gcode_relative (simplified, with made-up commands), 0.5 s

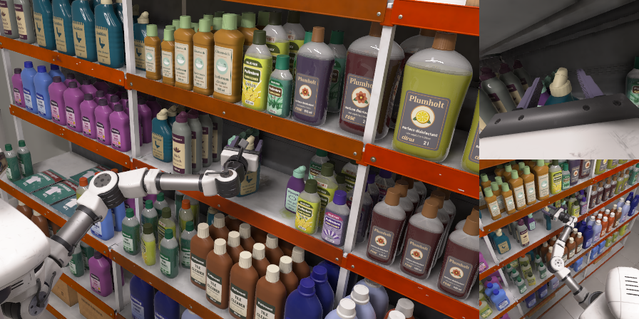R 945 -170 1251, 91 38 17, 38 -92 -1, 68. Base. Camera -140 -950 1829, 72 54 -43, 62 -79 4

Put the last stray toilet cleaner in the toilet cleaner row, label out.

G91 G1 X-0.7 Y1.5 Z-1.9 A0.0 B-0.1 C20.7 S67.8
